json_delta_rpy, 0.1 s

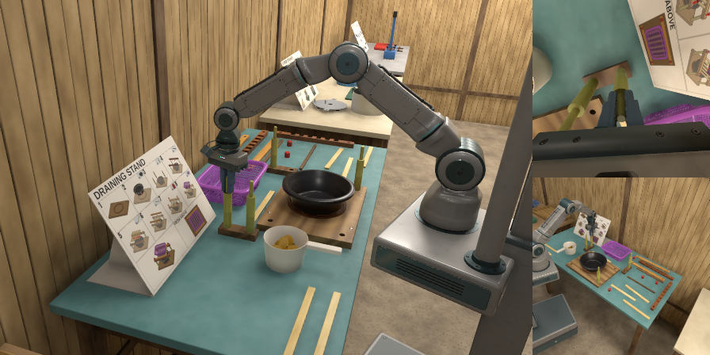R 625 254 155, 0 0 -100, 100 9 0, 11. Base. Camera -190 1154 771, 54 -72 -43, -79 -61 4

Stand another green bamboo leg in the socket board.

{"arm": {"position": {"x": 0.0, "y": 0.1, "z": 3.8}, "grip": 0.00}}
